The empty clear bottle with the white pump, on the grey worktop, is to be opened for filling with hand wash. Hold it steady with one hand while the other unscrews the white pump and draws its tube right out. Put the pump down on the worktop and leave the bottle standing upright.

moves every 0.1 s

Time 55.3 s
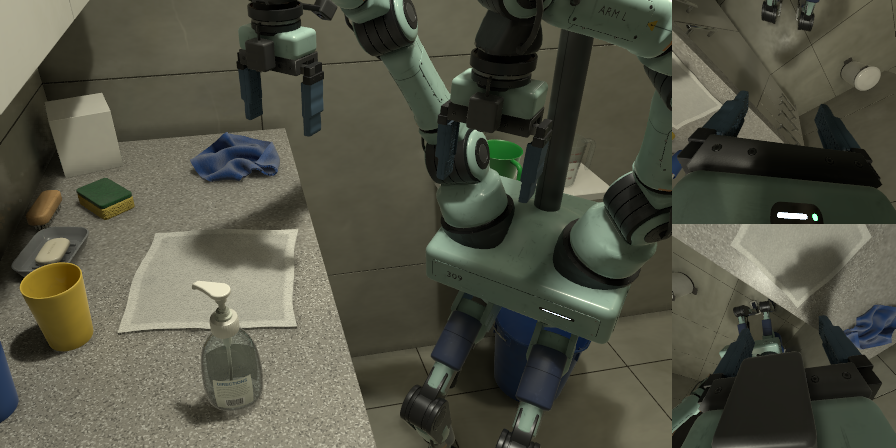C533 R481587440500600500417500556094e520565492 L545593404500600500583500444094e611563425

hold
R500498500 L500498500
R500493500e500493500 L500493500e500493500
R500486500e501486500 L500486500e500486500
R500478499e501478499 L500478500e500478500
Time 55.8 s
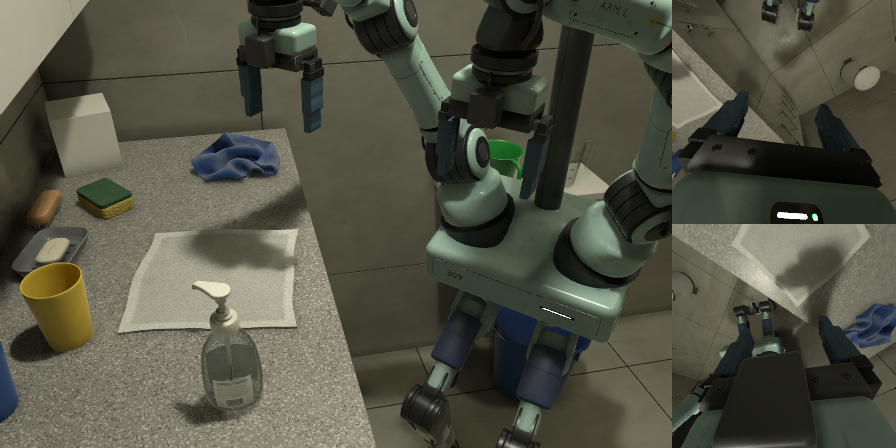C533 R481585440500600500417500556094e520563492 L545591404500600500583500444094e611562425

R500471499e500475497 L499471499e498475500
R499467499e499473496 L499467499e497473500
R499466499e499472497 L499466499e498471499
R499467499e499470498 L500467499e499470499
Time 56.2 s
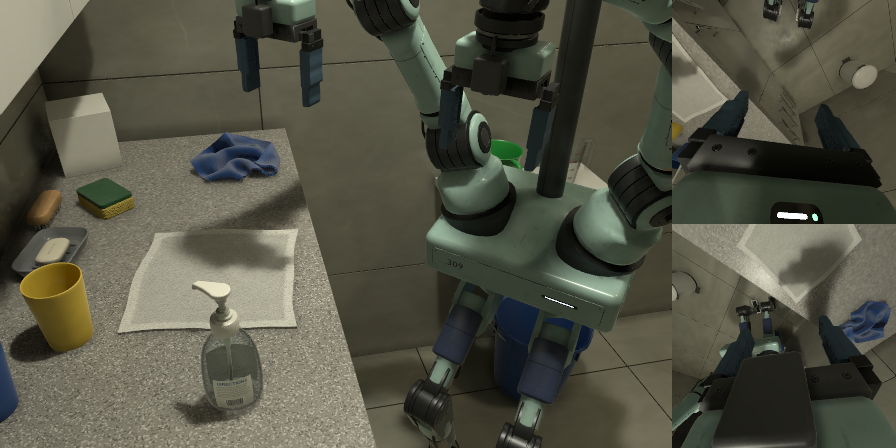C533 R481575439500600500417500556094e520555490 L545581404500600500583500444094e610553425

R500468500e500468500 L500468499e501469498
R500469500e500467502 L500470499e502468497
R499470500e500465504 L499471499e503467497
R499470499499500500500e500464505 L499470499e504465496
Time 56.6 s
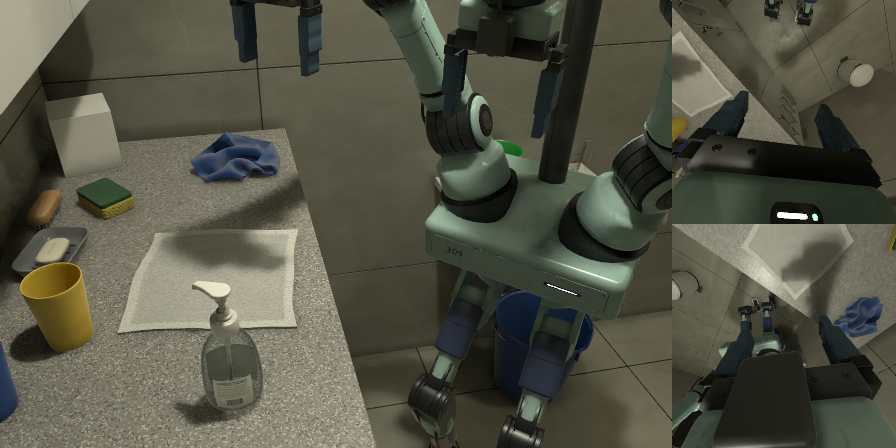C533 R481566439500600500417500556094e520545490 L545572404500600500583500444094e610543424

R499470499e500463505 L499469500499500500500e505464496
R499471499e501462506 L500470499e506463495
R500472499e501461507 L500472500e507462495
R500474500e501461508 L500474500e507462494
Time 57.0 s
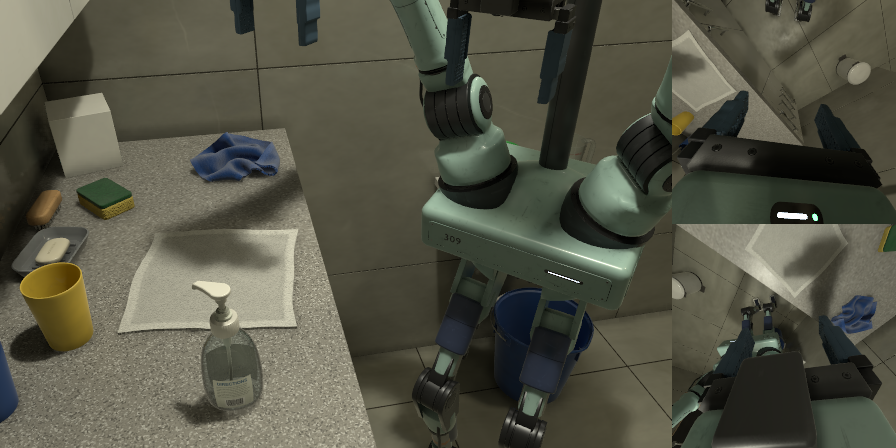C533 R481556439500600499417500556094e520533492 L545561404500600499583500444094e611531423

R500477500e501462510 L500478500e509462493
R500484501501500500500e501467510 L500484501501500500500e509467493
R501492501 L501492501
L501498501
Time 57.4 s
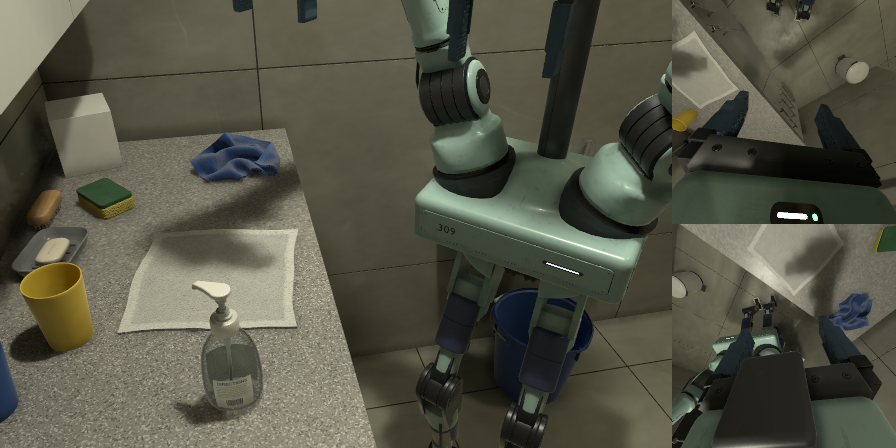C533 R481550439500600500417500556094e520522495 L545555404500600499583500444094e614520421

R502500502
hold
hold
hold
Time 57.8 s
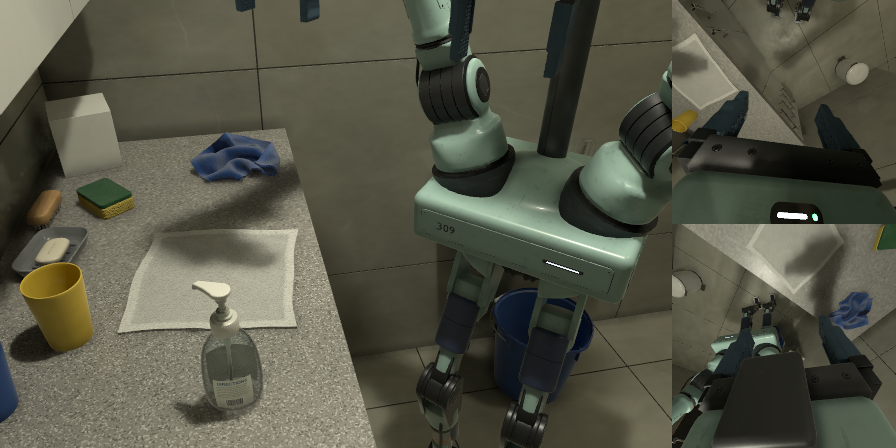C533 R481550440500600500417500556094e521521496 L546555405500600500583500444094e614520421

hold
R500501497500501500500 L498502499502498501500
R500503496500503500500 L496506499503495502500
R500507490500506500500 L492512497506489504500
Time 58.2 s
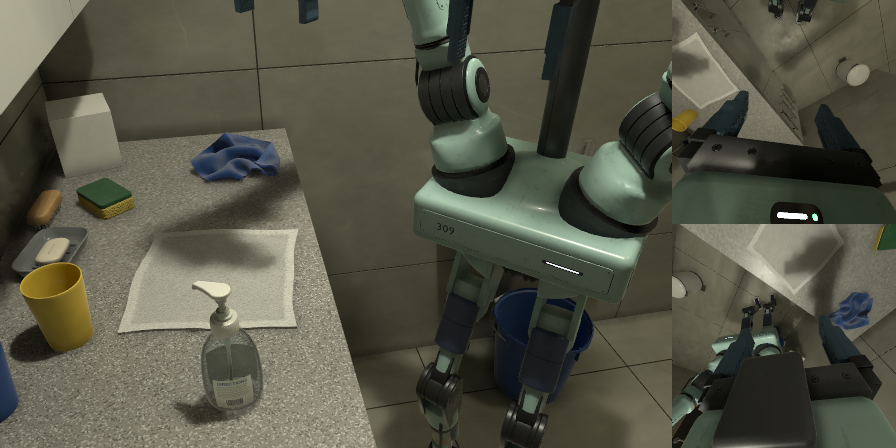C533 R481550439500600500418500557094e521521495 L545556404499600501584501445094e614520421

R500511485500509500500 L487518494509485506500
R500514481500511500500 L484522492511482508500
R501515479500512500500 L483524492512480508500
R501515479500513500500 L483524492512479509500
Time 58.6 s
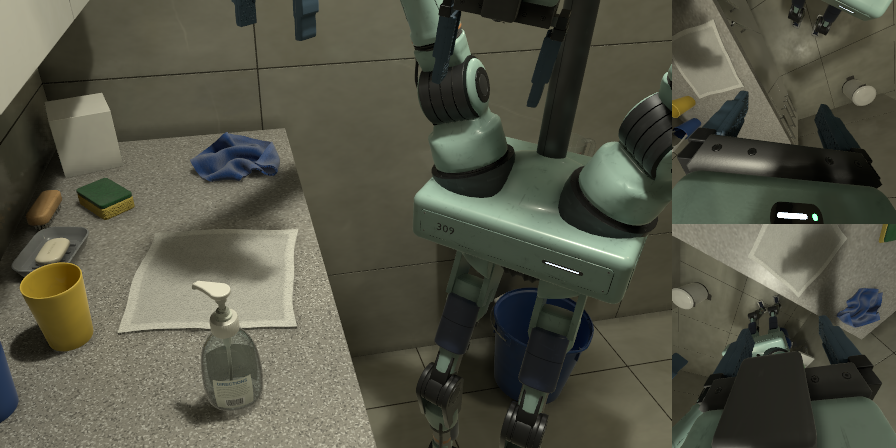C533 R481554434500600500425500566094e519522493 L540562402491599511592513462094e615521419

R501515478500513500500 L482524492512479509500
R500516478500513500500 L482525491512479509500
R500516478499513500500 L482525491512479509500
R500516478499513500500 L482524491513479509500
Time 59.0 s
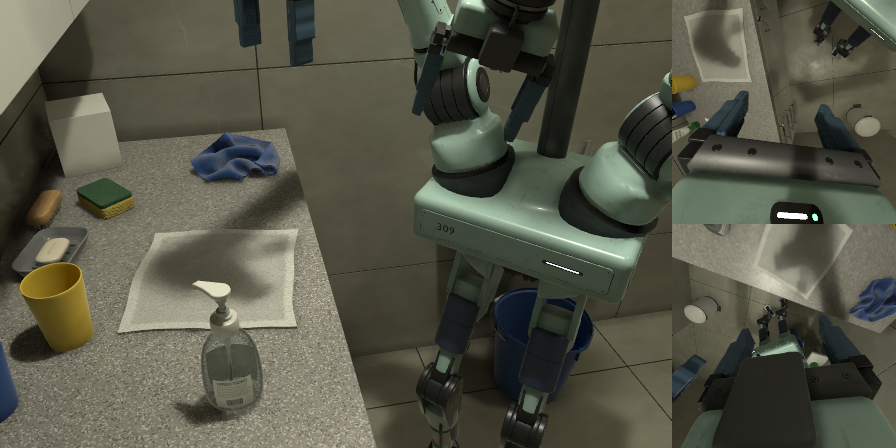C533 R481559427500600501435500576094e518523488 L534571400478595521596525487094e616521416

R501516478499513500500 L482524490513479509500
R501516478500513500500 L482524490512479509500
R501516478500513500500 L481524490512480509500
R500516478500513500500 L481524490512479509500
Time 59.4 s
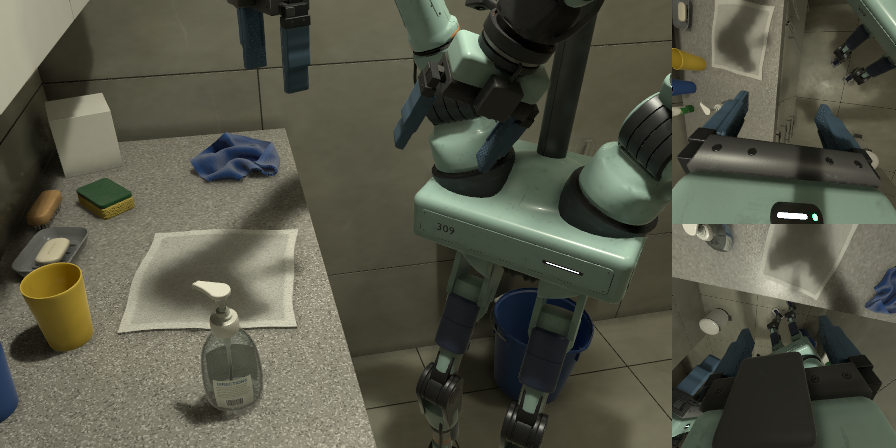C533 R481564420500600500447500585094e516524484 L529578397463589527593535513094e617522414

R500516478500513500500 L482524490512479509500
R500516478500513500500 L482524489512479508500
R501516478500513500500 L482524489512479508500
R501516478500513500500 L482524489512479508500
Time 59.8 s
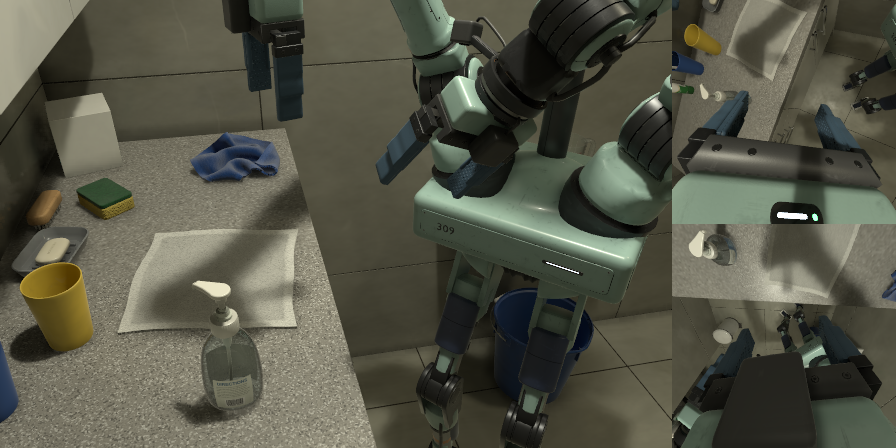C533 R481569414500600500458500591094e515526478 L523585394450582528585539536094e617523412

R501516478499513500500 L482524489513479509500
R501516478500513500500 L482523488512479509500
R500516478500513500500 L482523488512479509500
R500516478500513500500 L482523488512479509500
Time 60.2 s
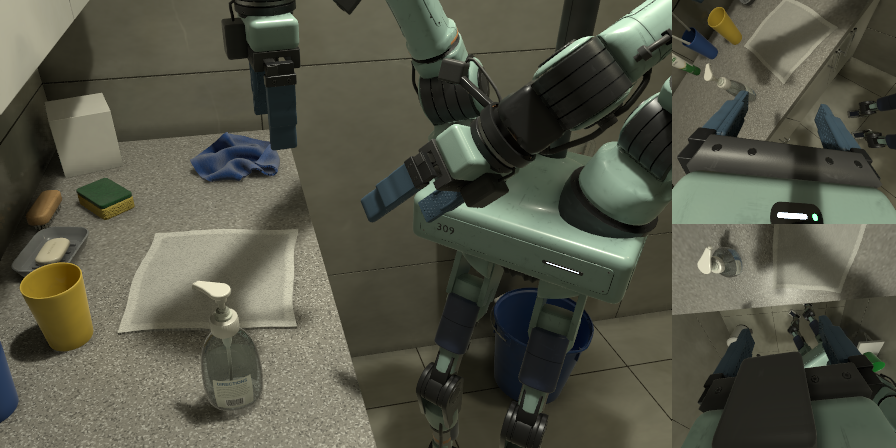C533 R482575406500600500474500596094e514529472 L517594390435572525568539562094e616525409

R500516478500513500500 L482524487512480509500
R501516478500513500500 L481524487512479509500
R501516478499513500500 L480524487512479509500
R501517478499513500500 L477524485512479508500
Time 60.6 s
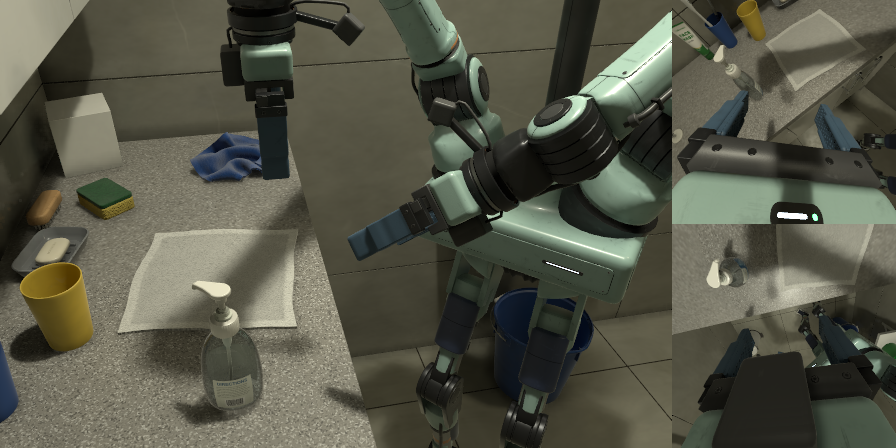C533 R482579400500600501486500599094e513532466 L511601386424563519550536579094e614528404

R500516479500513500500 L476525485512480508500
R500514481500512500500 L477523486511482507500
R500512483500510500500 L480520488510484506500
R500510485500508501500 L483516489509486506500
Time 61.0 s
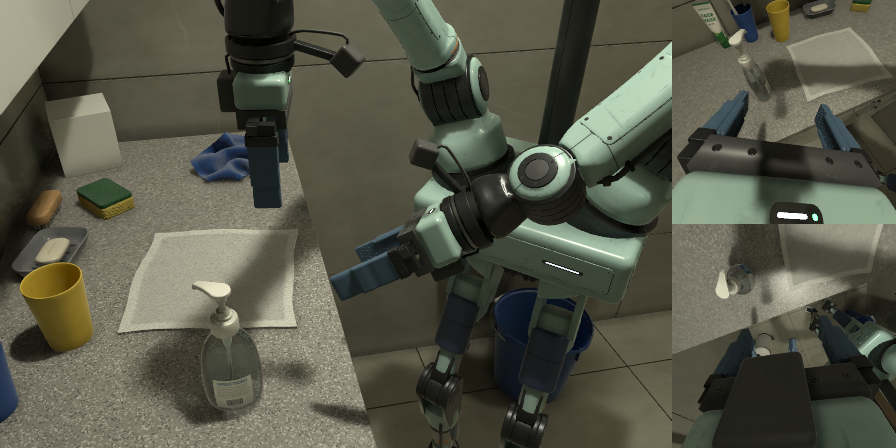C533 R482585392500600500502500600094e513535460 L503609381416553509527528592094e611536395

R501510486500508501500 L483516491508487506500e493521479
R500511486500508500500 L482517490508486506500e481512492
R500511485500509500500 L481518489509486506500e470505503
R499513483500510500500 L478519486509483506500e463505507
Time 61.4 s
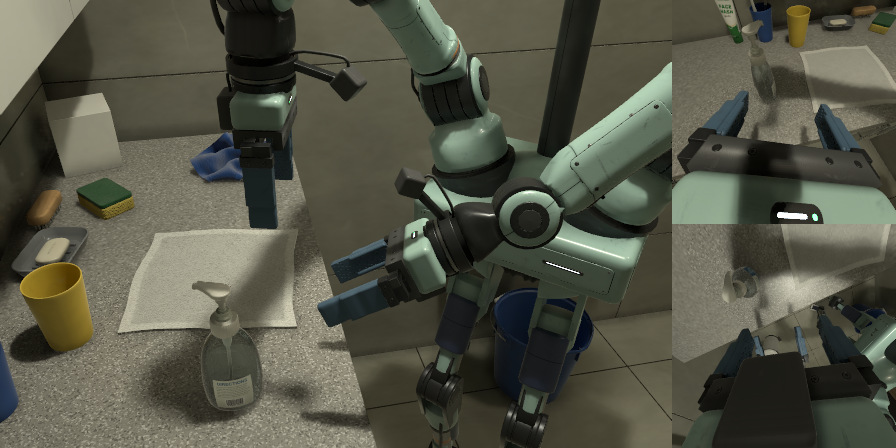C533 R482588388500600500511500599094e513538456 L497615379412547501511519597094e607541390

R500514481500511500500 L476521484510481507500e459509508
R501515480500512500500 L475523483511480508500
R501515480499512500500 L475524482511480508500
R501512484499510500500 L479521485509482507500
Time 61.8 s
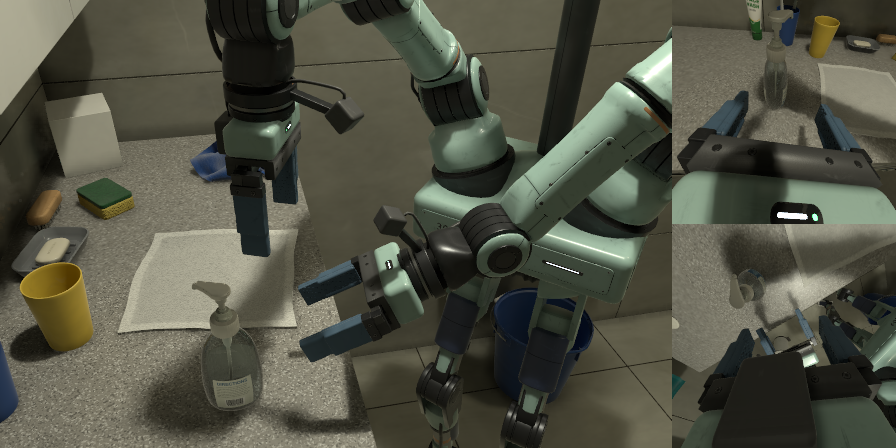C533 R482593382500600500523500597094e513543449 L489622374409541488490507599094e594545392

R500509488499507500500 L485516489507486505500
R500505493500504500500 L491509493
R500503496 L495505497503495502500
hold
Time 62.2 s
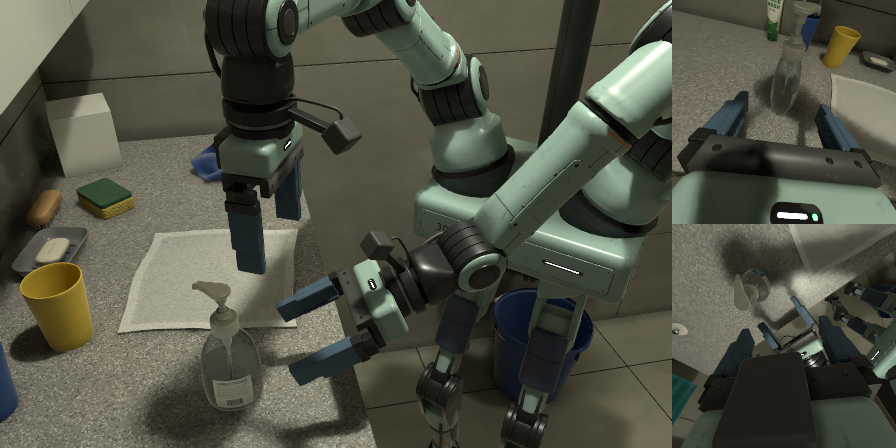C533 R482595379500600500529500596094e513545446 L485626371410537479478501598094e587548393

hold
L499500500500500500500
hold
L500500500
hold
R500500500500502500500 L497501499500500501500
